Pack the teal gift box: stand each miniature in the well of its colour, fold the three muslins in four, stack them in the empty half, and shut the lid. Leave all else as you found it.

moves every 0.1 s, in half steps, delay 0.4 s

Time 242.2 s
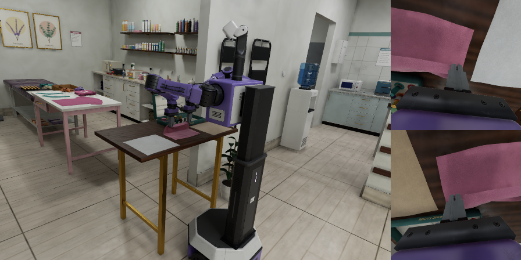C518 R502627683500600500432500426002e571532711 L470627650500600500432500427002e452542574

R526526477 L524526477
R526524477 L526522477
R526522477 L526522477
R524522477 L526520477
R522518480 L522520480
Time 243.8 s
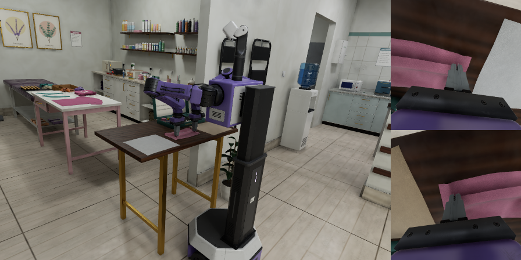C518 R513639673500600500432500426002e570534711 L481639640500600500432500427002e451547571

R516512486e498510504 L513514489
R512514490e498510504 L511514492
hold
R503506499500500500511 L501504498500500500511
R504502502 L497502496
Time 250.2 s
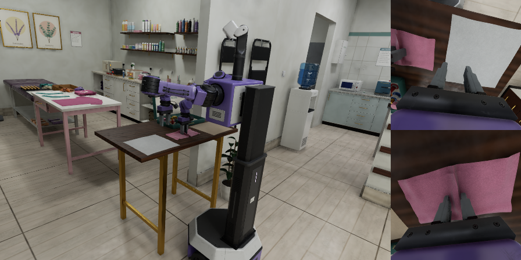C518 R493643664500600500429500429026e553541699 L462616622500600500432500427041e453541541

R500504500500500500493
hold
hold
hold
R500504500500500500493
R500504500500500500493
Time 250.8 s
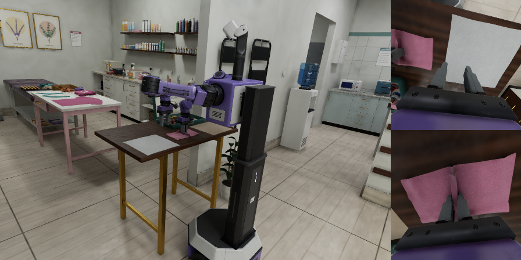C518 R493643664500600500429500429014e553541700 L462616622500600500432500427041e453541541

R502504501500500500495
R502504501500500500495
R502504501500500500495
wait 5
R502498501
R502492501
R500484500
R500476500e508492506
R500472500
R502472501
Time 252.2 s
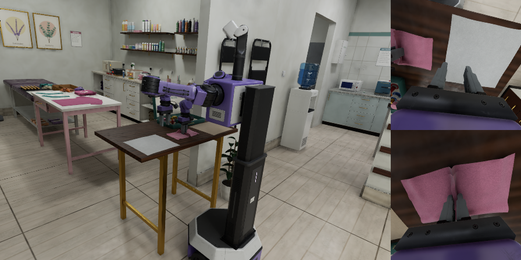C518 R493643664499600500429500430011e553541699 L462616622500600500432500427041e453541541

R500474500
R500480500
R500486500
hold
hold
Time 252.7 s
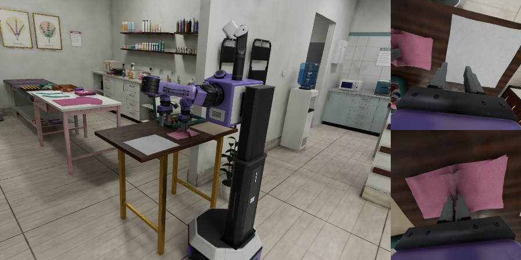C518 R494638664499600500429500430011e555539700 L462616622500600500432500427041e453541541

R500500500
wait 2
R500508500
R500514500
R500524500
R501528498
R501528498
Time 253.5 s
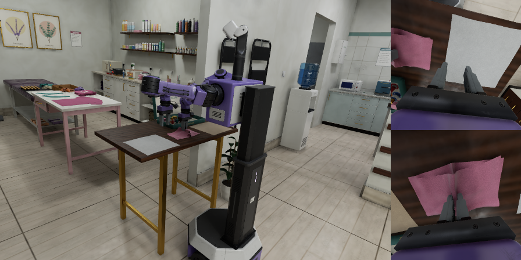C518 R493636664500600500429500430011e555537700 L462616622500600500432500427041e453541541

R498522499500500500510
R498516499500500500505
R500508500
hold
R500500500500500500510
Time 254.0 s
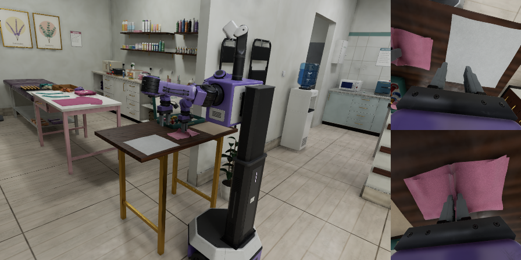C518 R493640664500600500429500430011e554539700 L462616622500600500432500427041e453541541

hold
R497498496500500500520
R496496495
R496496495
R497498496
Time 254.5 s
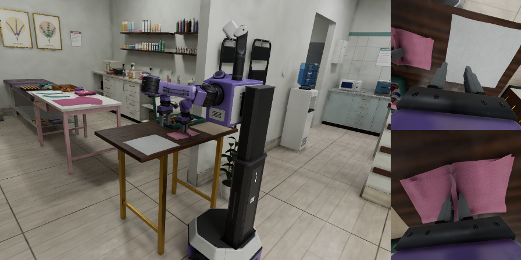C518 R493642664500600500429500430016e553540699 L462616622500600500432500427041e453541541

hold
hold
hold
R500502500
R500506500
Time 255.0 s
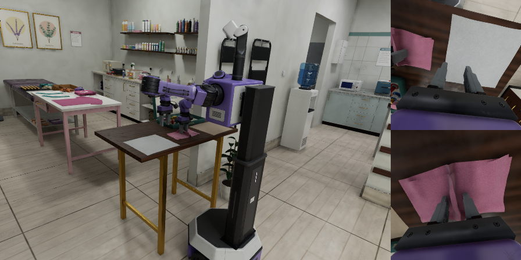C518 R493642663500600500429500430036e553540699 L462616622500600500432500427041e453541541

R500510500e499512502
R500510500
hold
R500504500
hold
R500504500500500500494
hold
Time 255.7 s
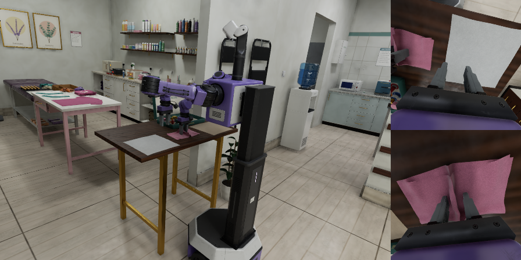C518 R492643663500600500429500429036e553542699 L462616622500600500432500427041e453541541

hold
hold
R500504500500500500494
hold
hold
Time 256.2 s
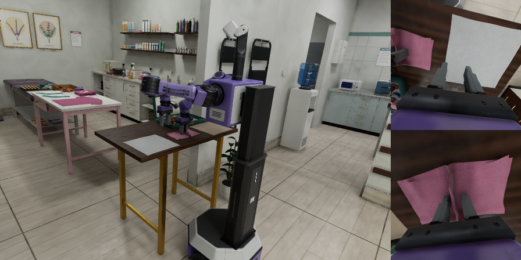C518 R492643663500600500429500429030e553542699 L462616622500600500432500427041e453541541

hold
R502504501500500500493
hold
hold
hold
R500504500500500500494
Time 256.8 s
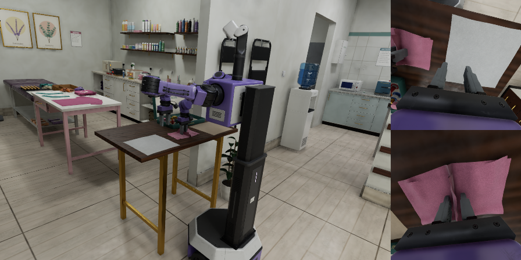C518 R492643663500600500429500429018e553542699 L462616622500600500432500427041e453541541

hold
R500504500
hold
R500504500498500499494
R500504500498502499494
hold
R500504500500500500500
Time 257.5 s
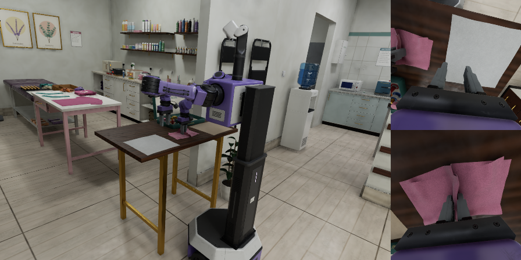C518 R493643663500600500429500429013e553542699 L462616622500600500432500427041e453541541

R500504500500500500495
hold
hold
hold
hold
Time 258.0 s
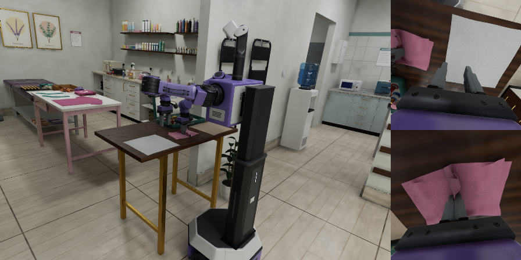C518 R492643663500600500429500430004e553542699 L462616622500600500432500427041e453541541

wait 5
R500498500
R500492500
R500482500
R500474500
R500470500
R502470501
R500474500e507488504
R500478500e505490503
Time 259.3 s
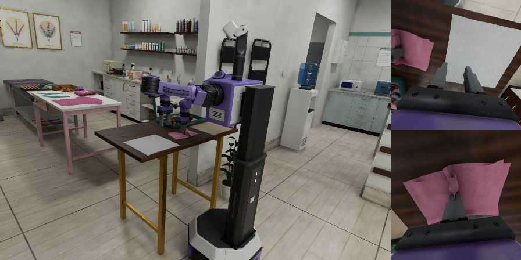C518 R492642663500600500429500430003e553541699 L462616622500600500432500427041e453541541

R500486500e504494502
Re502496501
hold
hold
hold
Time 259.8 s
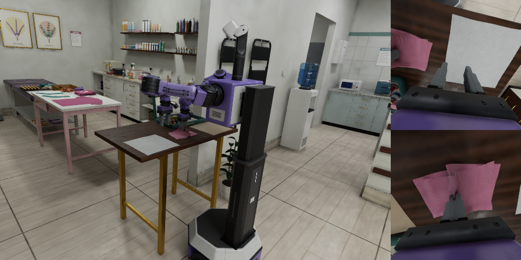C518 R492636663500600500429500430003e554538700 L462616622500600500432500427041e453541541

R500494500
R502486501
R502472501500498500500
R502462501
R501454503e513476505
R501450503500498500500e513478505
R501446503500498500500e515476506
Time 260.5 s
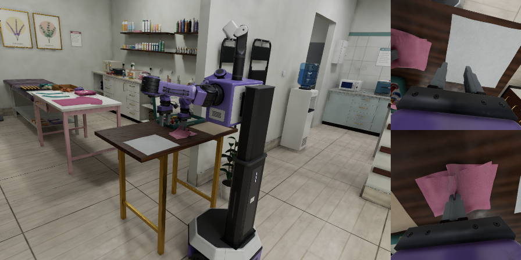C518 R492635663500600500429500430003e555537700 L462616622500600500432500427041e453541541

R501446503e514474503
R502446501500498500500e514474503
R501446503501498498500
R501446503501496498500
R501446503
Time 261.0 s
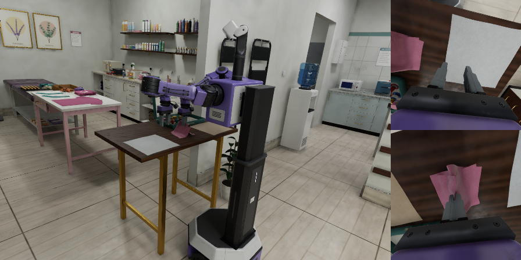C518 R493626664500600500430500429003e557532701 L462616622500600500432500427041e453541541

R501448503
R502452501500498500500
R502462501e512486502
R502472501
hold
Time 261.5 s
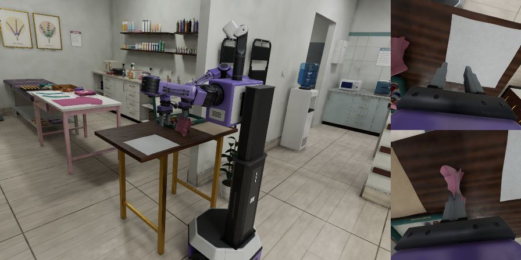C518 R493615664500600500431500427003e560526701 L462616622500600500432500427041e453541541

R499492502
hold
hold
hold
hold
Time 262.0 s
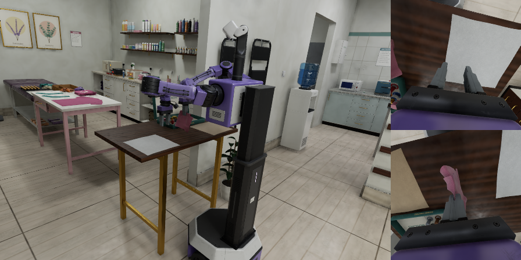C518 R493607664500600500432500427003e563523701 L462616622500600500432500427041e453541541

hold
hold
hold
hold
R503498506
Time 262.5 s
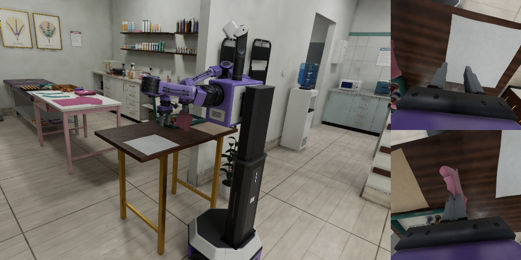C518 R493607664500600500432500427003e563522701 L462616622500600500432500427041e453541541

R506496514
R512494529
R514494542
R519492558502500501500
R522488569e546502534
R526486582503500504500
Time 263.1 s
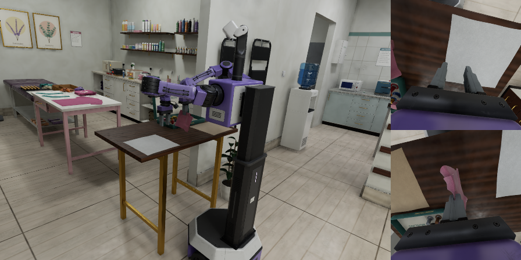C518 R493607665500600500432500427003e563522701 L462616622500600500432500427041e453541541

R531484594
R535482605
R536480610502500501500e569506537
R535480612504500502500e568512534
R533482613e564514530
